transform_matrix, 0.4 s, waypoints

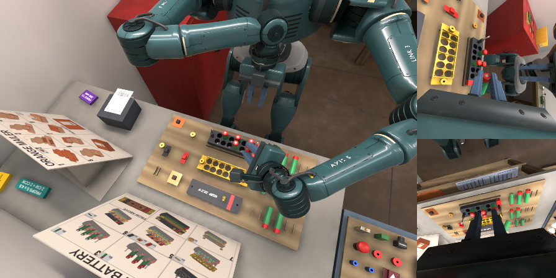R 286 33 182, 28 0 -96, 1 100 0, 23. L 436 59 158, -58 -54 -61, -78 13 62, 17. Base. Camera 663 97 701, -37 -26 -89, -38 92 -11
right matrix: -0.959 0.013 0.283 0.286 0.013 1.000 0.001 0.033 -0.283 0.004 -0.959 0.182; gripper: 0.023
left matrix: 0.251 -0.777 -0.578 0.436 -0.833 0.130 -0.537 0.059 0.492 0.616 -0.615 0.158; gripper: 0.017
base: 0.000 0.000 0.000

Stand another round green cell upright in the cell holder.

right matrix: -0.959 0.013 0.283 0.286 0.013 1.000 0.000 0.033 -0.283 0.004 -0.959 0.182
left matrix: -0.072 -0.783 -0.618 0.406 -0.430 0.583 -0.689 -0.010 0.900 0.216 -0.379 0.158; gripper: 0.000
